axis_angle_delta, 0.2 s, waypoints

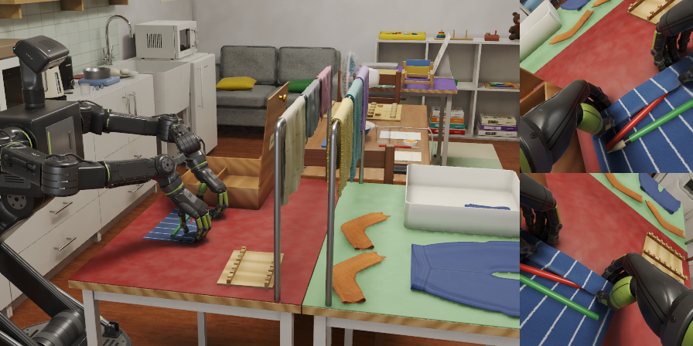R 550 -91 800, -15 14 -98, 99 7 -15, 26, tips 15 27 123, 21 68 125, 4 70 125, -12 68 121, -27 70 110. L 550 62 799, -15 -13 -98, -99 6 14, 19, tips 16 -33 122, 21 -66 125, 4 -69 125, -13 -66 122, -28 -68 110. Base. Camera 1137 -1747 1527, -22 93 -30, 97 22 -1

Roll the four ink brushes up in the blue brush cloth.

right position: -0.1 0.0 -0.1; rotation: 0.18 0.98 -0.01 0.7; gripper: 1.9; thumb: 0.0 0.6 -0.1; index: 0.0 -0.4 -0.1; middle: 0.0 -0.2 0.0; ring: 0.0 -0.4 0.0; little: 0.0 -0.4 0.0
left position: -0.1 0.0 0.0; rotation: -0.33 0.95 0.01 1.0; gripper: 2.3; thumb: -0.1 0.2 0.1; index: 0.0 0.0 0.0; middle: 0.0 0.0 0.0; ring: 0.0 0.2 0.0; little: 0.0 0.2 0.0
